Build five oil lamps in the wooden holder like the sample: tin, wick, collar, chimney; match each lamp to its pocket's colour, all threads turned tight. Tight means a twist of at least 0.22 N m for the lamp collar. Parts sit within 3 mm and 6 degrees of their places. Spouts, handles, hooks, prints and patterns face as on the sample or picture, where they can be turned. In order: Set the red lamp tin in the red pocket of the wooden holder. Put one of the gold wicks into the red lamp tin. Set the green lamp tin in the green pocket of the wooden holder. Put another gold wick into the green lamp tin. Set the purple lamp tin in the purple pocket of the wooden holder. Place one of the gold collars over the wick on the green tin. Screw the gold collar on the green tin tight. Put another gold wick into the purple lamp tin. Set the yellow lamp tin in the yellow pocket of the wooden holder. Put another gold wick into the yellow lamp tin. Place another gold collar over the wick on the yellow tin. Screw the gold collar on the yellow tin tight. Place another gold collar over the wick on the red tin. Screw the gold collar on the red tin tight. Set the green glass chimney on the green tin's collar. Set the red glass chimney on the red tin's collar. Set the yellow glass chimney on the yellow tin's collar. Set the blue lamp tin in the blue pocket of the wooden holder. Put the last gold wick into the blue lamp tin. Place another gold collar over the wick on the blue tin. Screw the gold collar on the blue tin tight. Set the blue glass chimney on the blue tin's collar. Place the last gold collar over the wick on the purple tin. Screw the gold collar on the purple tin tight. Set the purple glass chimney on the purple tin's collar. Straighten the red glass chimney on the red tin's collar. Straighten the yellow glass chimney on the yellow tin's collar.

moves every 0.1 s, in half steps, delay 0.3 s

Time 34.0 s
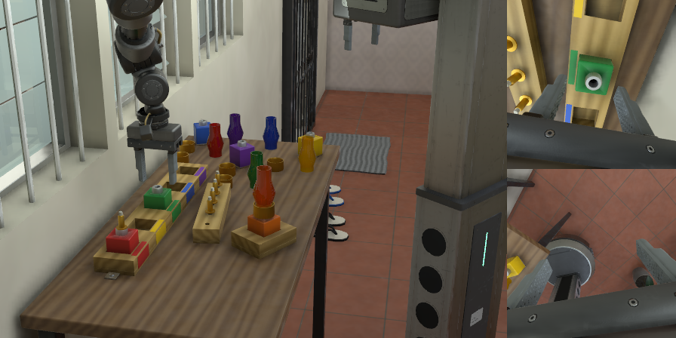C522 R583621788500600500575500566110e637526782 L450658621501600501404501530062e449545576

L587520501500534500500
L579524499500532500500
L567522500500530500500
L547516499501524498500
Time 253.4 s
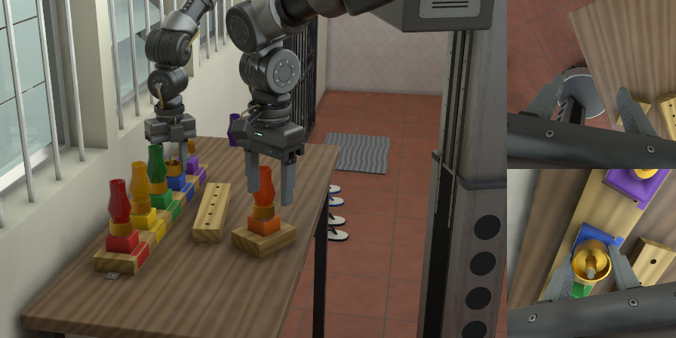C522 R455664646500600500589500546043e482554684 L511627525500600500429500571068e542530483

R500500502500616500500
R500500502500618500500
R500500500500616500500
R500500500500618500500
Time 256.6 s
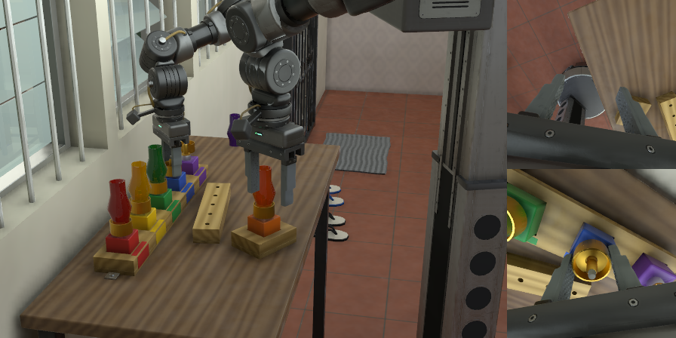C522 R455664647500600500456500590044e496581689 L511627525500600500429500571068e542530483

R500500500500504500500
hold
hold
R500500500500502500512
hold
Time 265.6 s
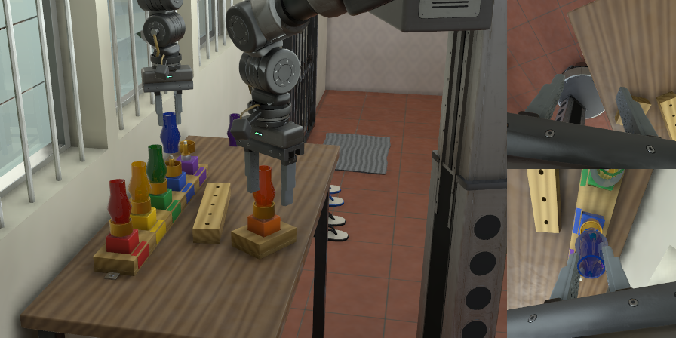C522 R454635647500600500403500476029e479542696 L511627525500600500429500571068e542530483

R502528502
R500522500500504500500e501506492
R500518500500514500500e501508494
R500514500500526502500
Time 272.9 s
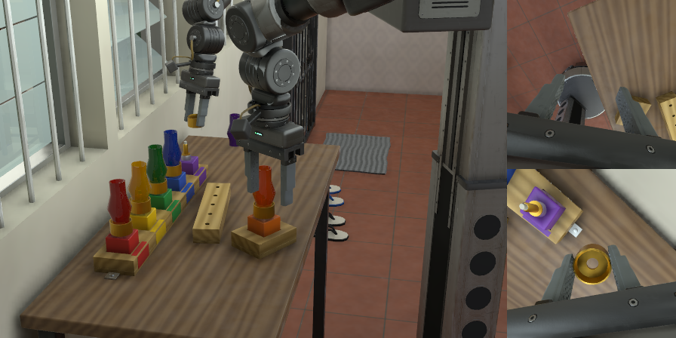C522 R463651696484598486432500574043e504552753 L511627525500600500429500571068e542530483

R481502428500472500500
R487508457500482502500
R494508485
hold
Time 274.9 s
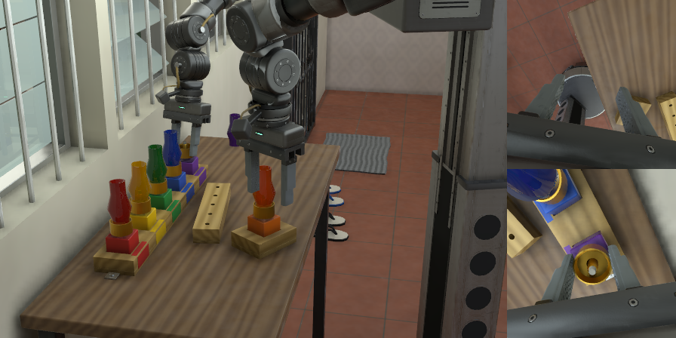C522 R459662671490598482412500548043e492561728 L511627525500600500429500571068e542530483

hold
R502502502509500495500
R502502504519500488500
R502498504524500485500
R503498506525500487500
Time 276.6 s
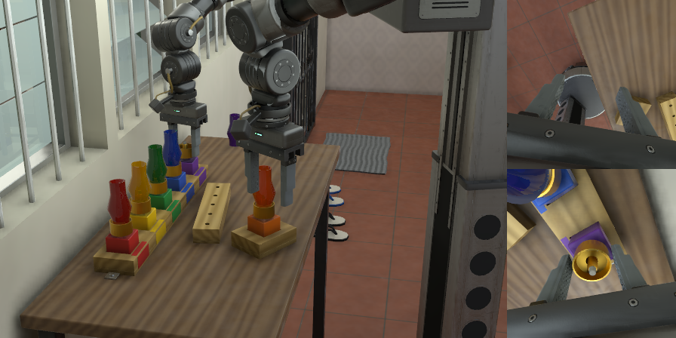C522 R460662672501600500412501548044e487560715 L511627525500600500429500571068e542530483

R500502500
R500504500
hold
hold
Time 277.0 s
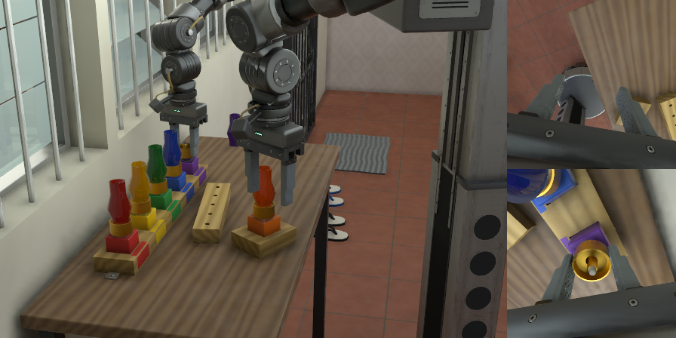C522 R460662672501600499412501548043e487560715 L511627525500600500429500571068e542530483

R500506500
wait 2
R500506500500538500500
R500506500500576500500
R500506502500598500500e511520505
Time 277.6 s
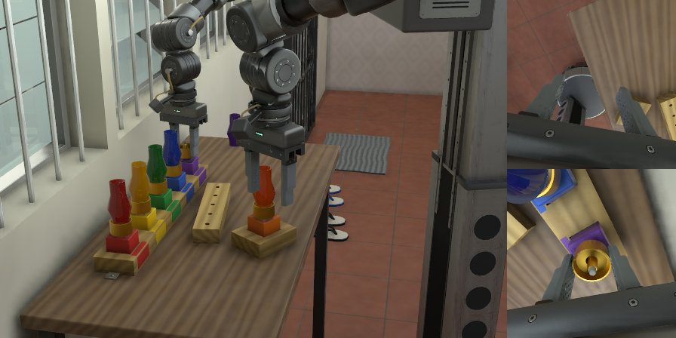C522 R460662672501600500412501548043e487560715 L511627525500600500429500571068e542530483

R500506502500600500500
R500506502502600500500
R500506502502600500500
R502506502500600500500
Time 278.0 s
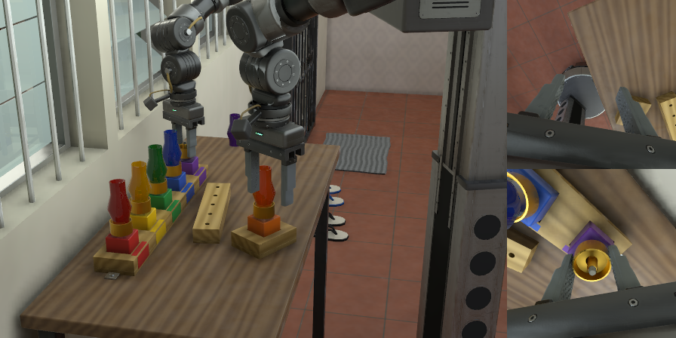C522 R460662672501600500433501574043e489563716 L511627525500600500429500571068e542530483

R502506502500586500512
R502506502500518500500
R502506500500440500500e489484495
R500502498500394500500
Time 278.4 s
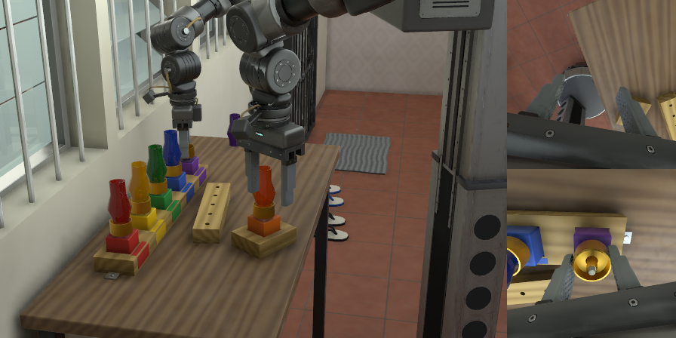C522 R460663672500600500504500600043e491567717 L511627525500600500429500571068e542530483

R500498498500384500500
R502498500500384500500
R502498500500384500500
R500500500500384500500e485472490
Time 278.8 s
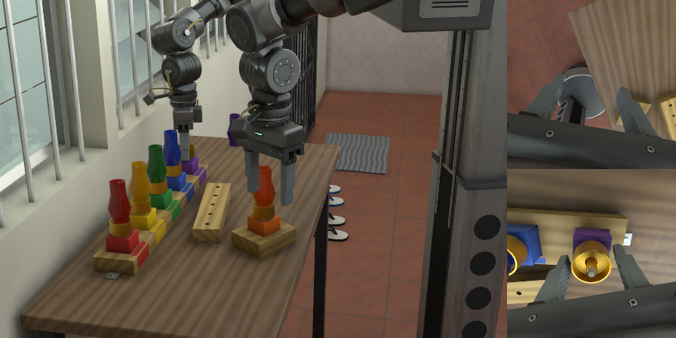C522 R460663672500600500482500598055e490566717 L510627525500600500429500571068e542530483

R502500500500386500500
R500500500500384500500
R500500500500386500500
R500500500500386500500e486470486
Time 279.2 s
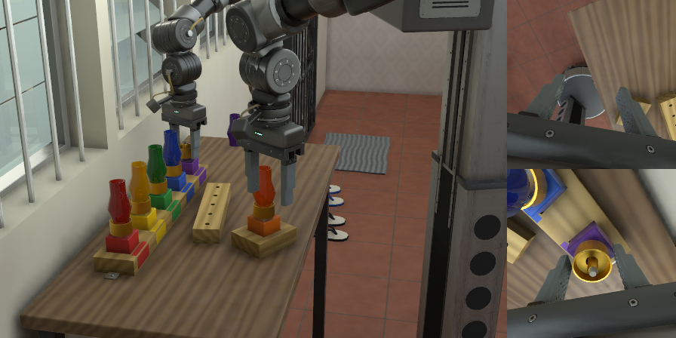C522 R460663672500600500416500555055e488561715 L511627525500600500429500571068e542530483

R500498500498384500500
R500498500500384500500
R500500500500384500500
R500500500500386500500e493484489
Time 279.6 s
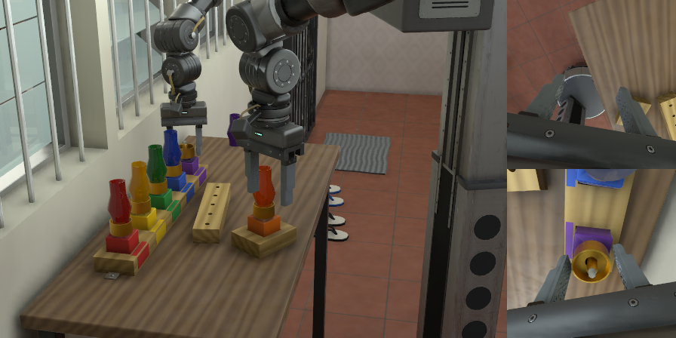C522 R460663672500600500401500487055e485556713 L511627525500600500429500571068e542530483

R500500502500388500500e500496502
R502500500500386500500e502502504
R500500502498384500500e500500502
R500500502498384500500e498498498
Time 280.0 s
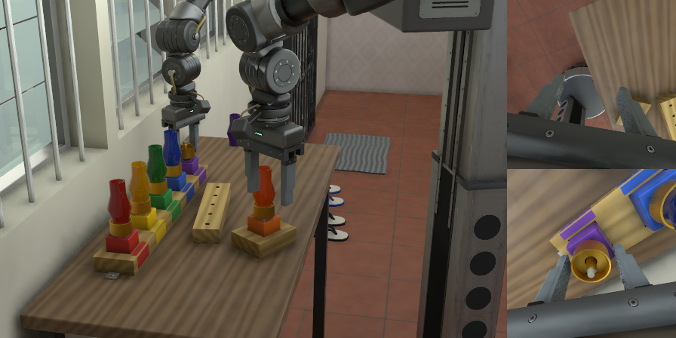C522 R460663672500600500450500413055e483551710 L511627525500600500429500571068e542530483

R500500500500386500500e500498498
R500500498500384500500e500498498
R500500500500384500500e500500500
R500500500500384500500e502500504
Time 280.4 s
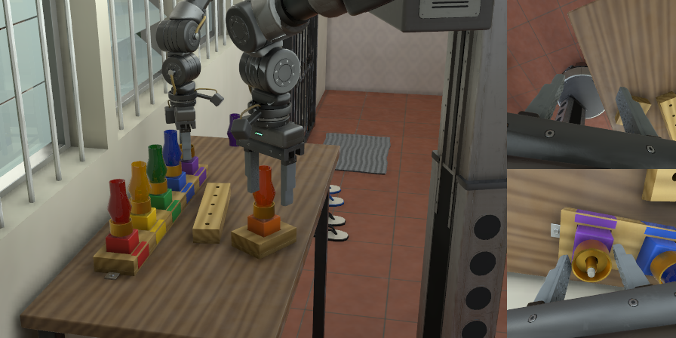C522 R460663672500600500529499404055e483551710 L511627525500600500429500571068e542530483

R500500500498384500500e500502500
R500500500498386500500e500500502
R500500500500384500482e500498500
R500498500500386500500
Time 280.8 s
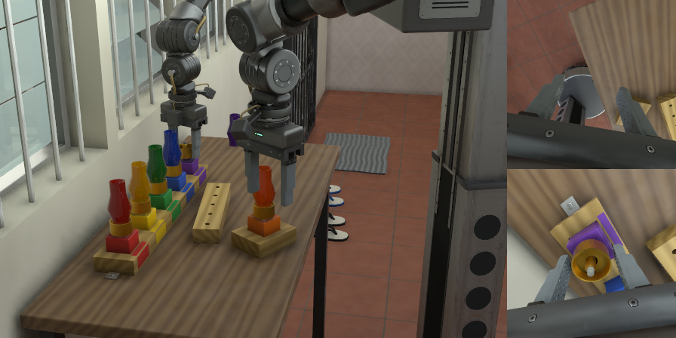C522 R460663672500600500589500455055e483551710 L511627525500600500429500571068e542530483

R500498500500392500500
R500500500500430500500
hold
R500500500498494500491
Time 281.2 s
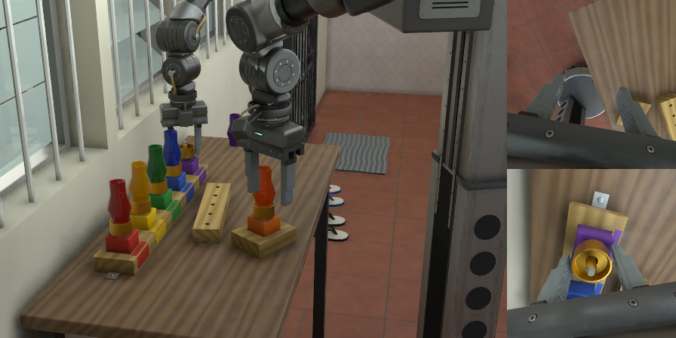C522 R460663672501600500597499524051e482550709 L511627525500600500429500571068e542530483

R500500500498500500500
hold
hold
hold
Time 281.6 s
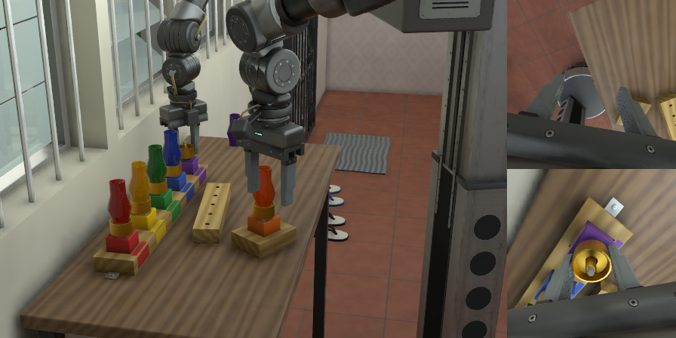C522 R460663672501600500579500561043e482548708 L511627525500600500429500571068e542530483

R500500500500544500500
R500500500500586500500
R500500500500610500500
R500500500500610500500
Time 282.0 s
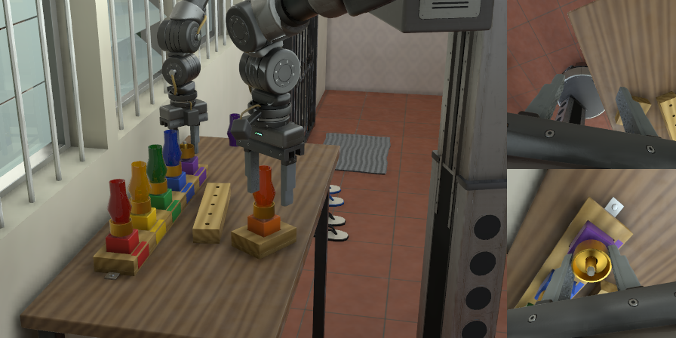C522 R460663672501600500580500559043e482548708 L511627525500600500429500571068e542530483

R500500500500610500500
R500500500500610500500
R500500500502612500500
R500500500500612500500
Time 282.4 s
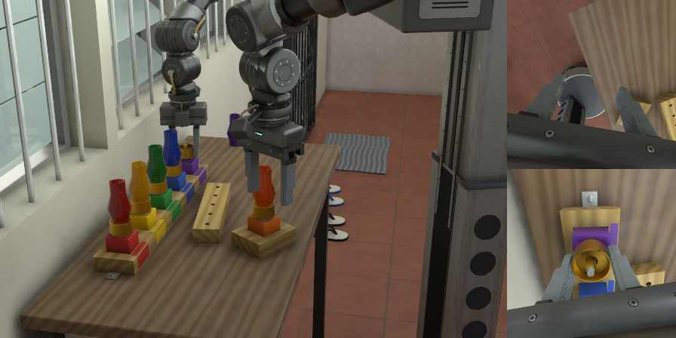C522 R460663672501600500600499498043e484553711 L511627525500600500429500571068e542530483

R500500500500610500500
R500500500500610500500
R500500500500610500500
R500500500500610500500
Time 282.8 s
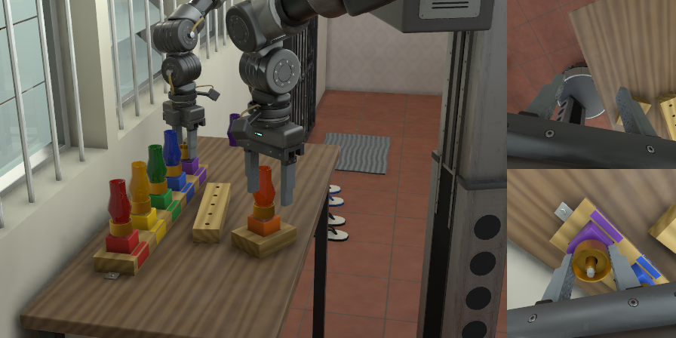C522 R460663672500600500570500428043e486558714 L511627525500600500429500571068e542530483

R502500500500612500500
R502500500500612500500
R502500500500612498500
R500500500500610498500
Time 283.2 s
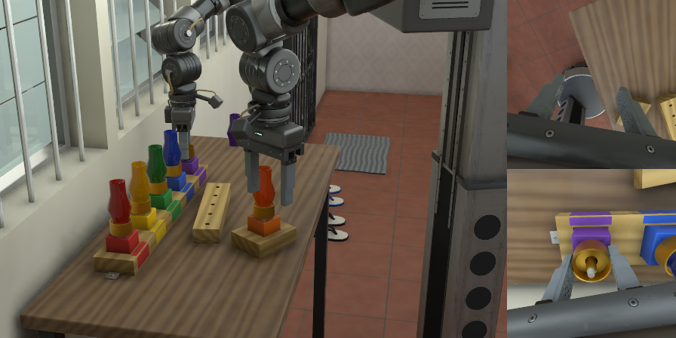C522 R460663672500600500490500401043e489564716 L511627525500600500429500571068e542530483

R500500500500612498500e510516499
R500500500502612500500
R500500500502610500500
R502500500500610500500
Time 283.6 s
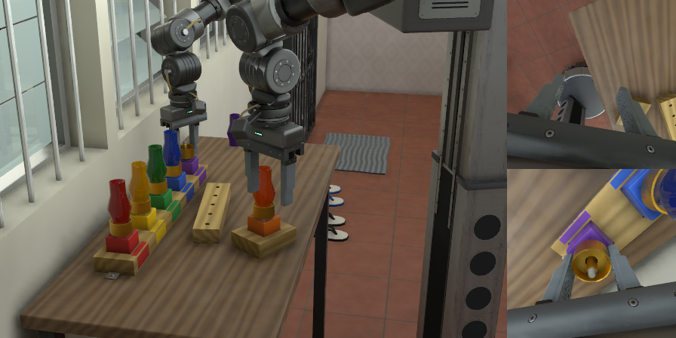C522 R460664672500600500422500437043e492569717 L511627525500600500429500571068e542530483

R500500500500610500500
R500500500500612500500e504506500
R500500500500610500500
R500500500500610500500e498498502
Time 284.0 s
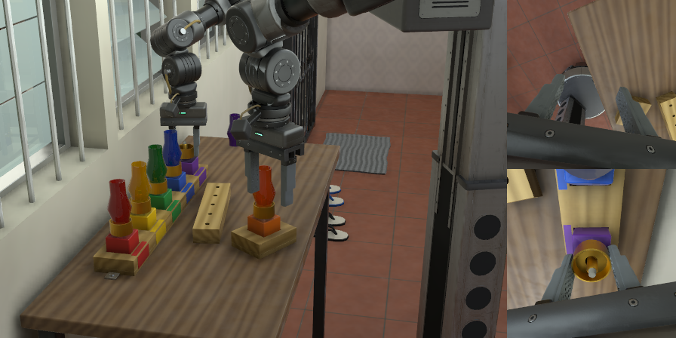C522 R460664672500600500401500510043e494573717 L511627525500600500429500571068e542530483

R500500500500610500500e496496500
R500500500500612500500
R500500500500612500500e502502500
R500500500500596500512e498496500
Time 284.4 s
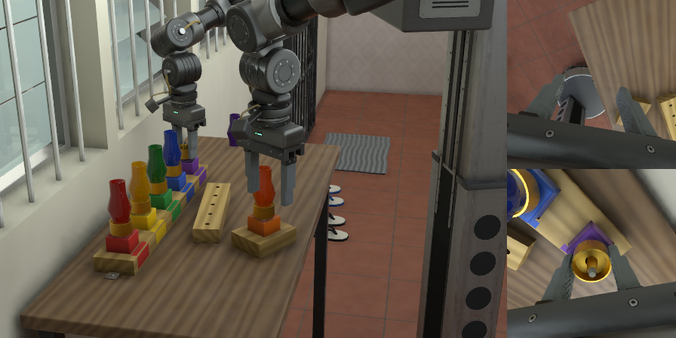C522 R460664672500600500436500577043e495574717 L511627525500600500429500571068e542530483

R500500500500522500500
R500498500498442500500
R500498500498396500500
R500500500500384500500
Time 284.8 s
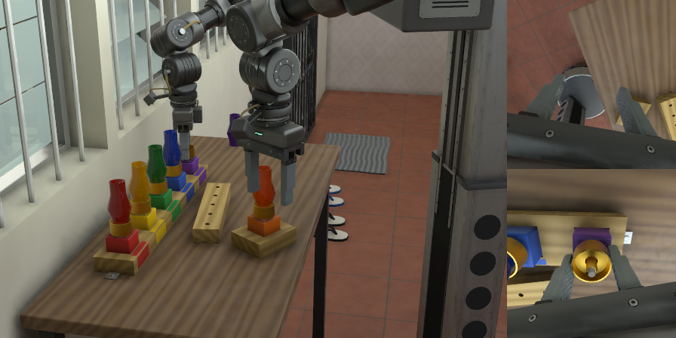C522 R460664672500600500496500600044e495574717 L511627525500600500429500571068e542530483

R500500500500384500500
R500498498500384500500e484472498
R500500500500384500500
R500500500500384500500
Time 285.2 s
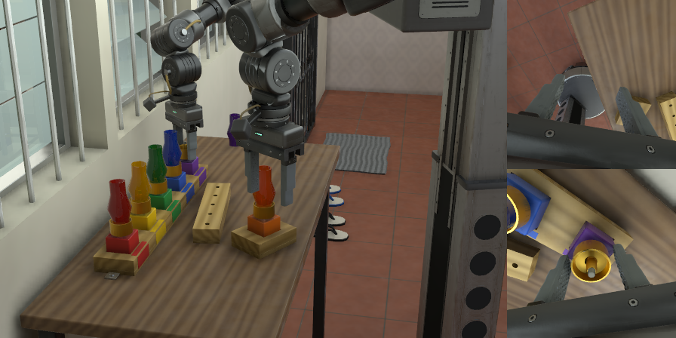C522 R460664672500600500444500583055e493571717 L511627525500600500429500571068e542530483

R502500500498386500500
R500498500498386500500
R502500502500386500500e485470492
R500498500500386500500
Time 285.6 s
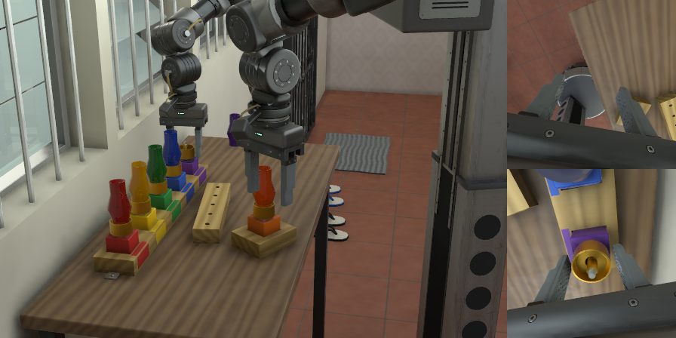C522 R460664672500600500400500505055e490566716 L511627525500600500429500571068e542530483

R500500500500384500500
R500500500498384500500
R500500500498386500500
R500498500500384500500
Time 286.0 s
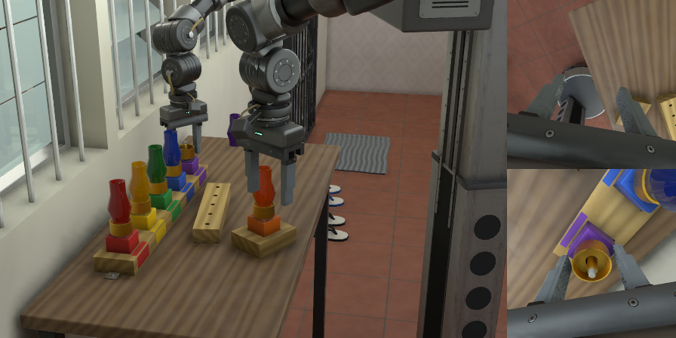C522 R460664672501600500428500431055e487560715 L511627525500600500429500571068e542530483

R500500500500386502500e486468482
R500500500498384500500
R500500500498386500500e493482493
R500498500500384500500e495490495
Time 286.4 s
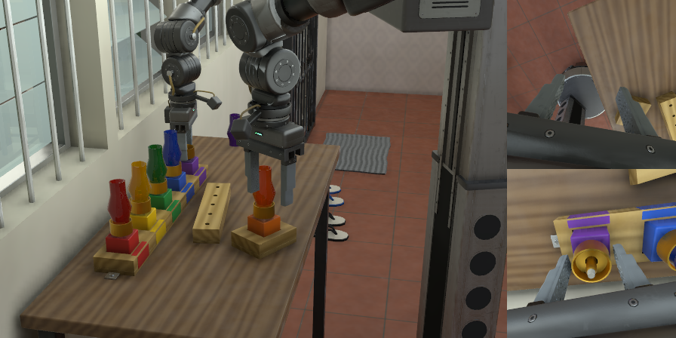C522 R460664672501600500490500401055e485555712 L511627525500600500429500571068e542530483

R500498502500384500500e498496496
R500500500500386500500e502500502
R500502502498386500500e500502500
R500500500498384500500e500500502
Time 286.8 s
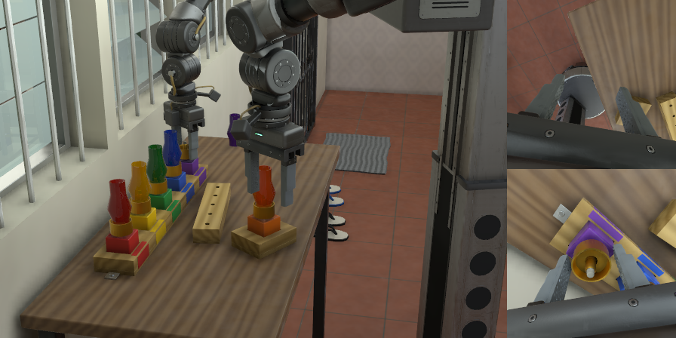C522 R460664672501600500573500431055e483551710 L511628525500600500429500571068e542530483

R500498500500382500500e500498500
R502500500500384502482
R502500500500386500500
R500500500500392500500
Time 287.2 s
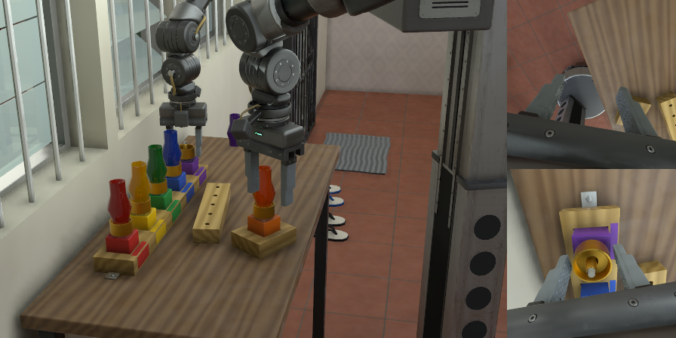C522 R460664672501600499600499495055e483551710 L511627525500600500429500571068e542530483

R500498500500430500500
R500498500
hold
R500500500498500500490
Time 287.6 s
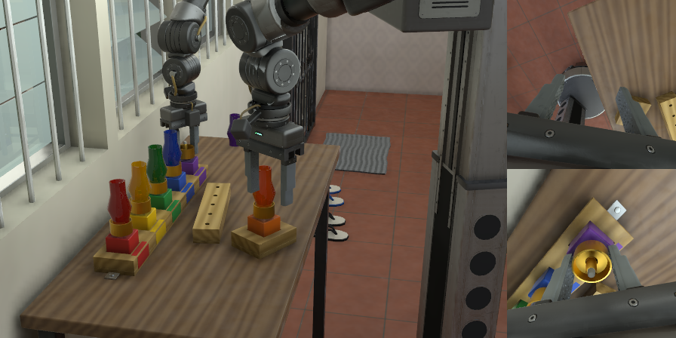C522 R460664672500600500568500573043e481548707 L511627525500600500429500571068e542530483

hold
R500500500500500500500
hold
hold
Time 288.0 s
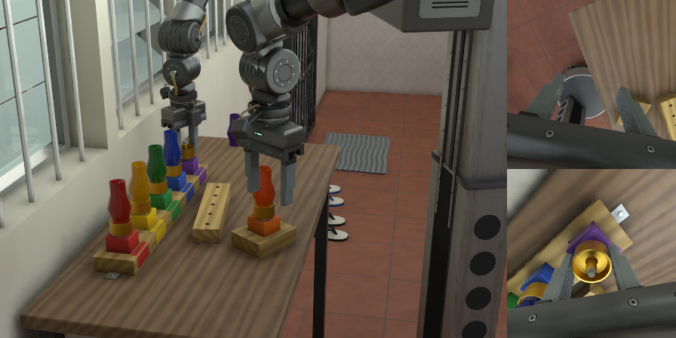C522 R460664672500600500564500577043e481547707 L511627525500600500429500571068e542530483

hold
hold
R500498500500546500500
R500498500500590500500
R500500500500612500500
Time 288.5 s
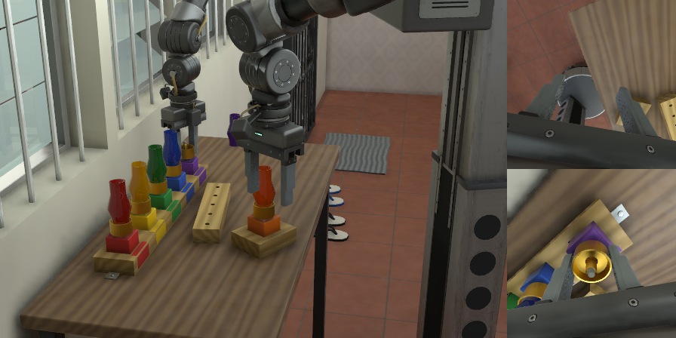C522 R460664672500600500564500577043e481547706 L511627525500600500429500571068e542530483

R500500500500614500500
R500500500500616500500
R500500500500614500500
R500500500500612500500
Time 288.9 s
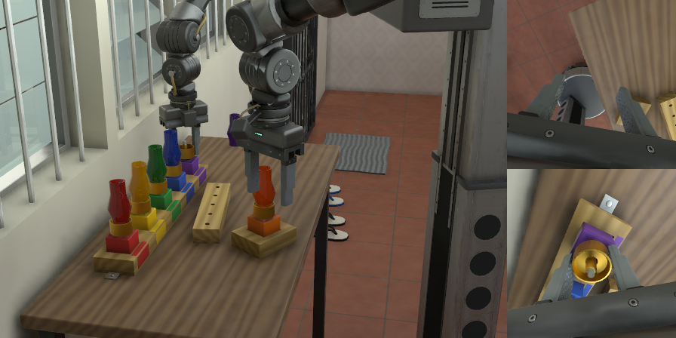C522 R460664672501600500589499546043e482550709 L511627525500600500429500571068e542530483

R500500500500614500500
R500500500500614500500
R500500500500616500500
R500500500500614500500
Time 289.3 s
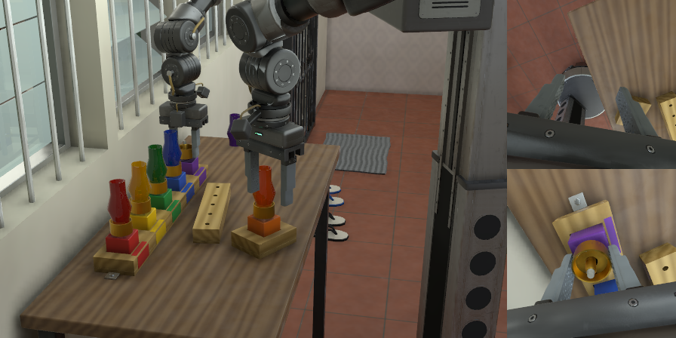C522 R460664672501600500591499458043e485556713 L511627525500600500429500571068e542530483

R500500500502614500500
R500500500502614500500
R500500500502616500500
R500500500500614500500e511518505
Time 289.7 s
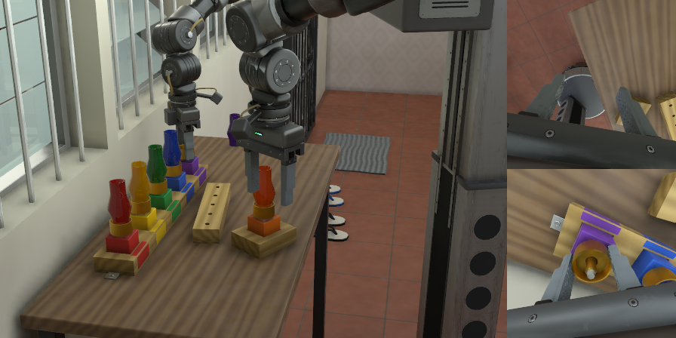C522 R460664672501600499533499405043e488562716 L511627525500600500429500571068e542530483

R500500500500614500500
R500500500500616500500
R500500500502614500500
R500500500502616500500
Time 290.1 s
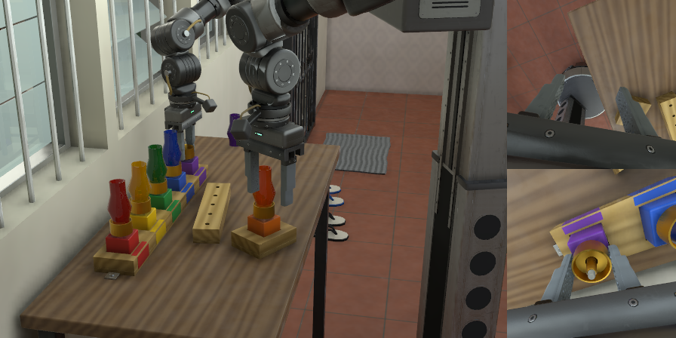C522 R460664672501600500464500407043e491567716 L511627525500600500429500571068e542530483

R500500500500616500500
R500500500500616500500
R500498500500614500500e506512501
R502500500500614500500e502504500
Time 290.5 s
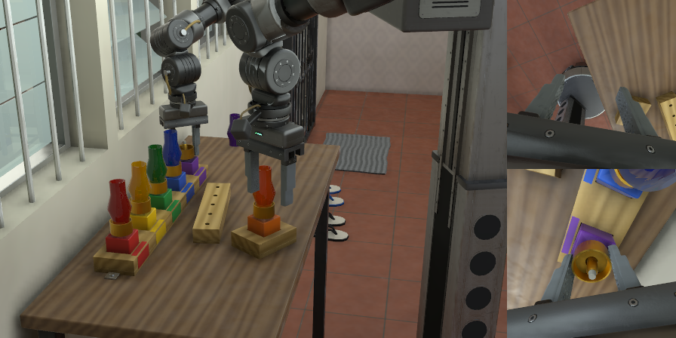C522 R460664672501600500404501472043e493571716 L511627525500600500429500571068e542530483

R502500500500614500500e498498500
R500500500500614500500
R500498500500614500500e500502498
R500498500500614500500e500500498
